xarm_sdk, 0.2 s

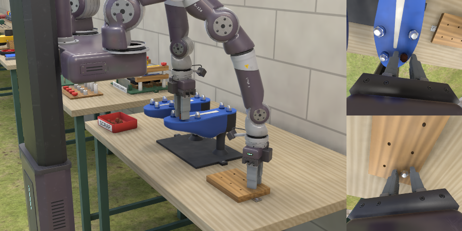R 388 -374 34, 0 0 -100, 86 50 0, 30. L 292 -104 191, 0 -1 -100, 0 -100 1, 30. Base. Camera -439 -1363 641, 46 84 -30, 87 -49 -1
right.set_servo_cartesian([388.0, -374.0, 34.2, 179.8, -0.2, 120.2])
right.set_gripper_position(271)
left.set_servo_cartesian([292.4, -103.6, 191.4, 179.5, -0.1, -0.2])
left.set_gripper_position(269)
base.move(0.0, 0.0, 0.0)

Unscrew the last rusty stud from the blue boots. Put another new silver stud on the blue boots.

right.set_servo_cartesian([388.7, -373.8, 34.3, 179.8, -0.2, 120.2])
right.set_gripper_position(108)
left.set_servo_cartesian([292.2, -102.7, 191.5, 179.5, -0.1, -0.1])
left.set_gripper_position(0)
base.move(0.1, 0.1, 0.0)
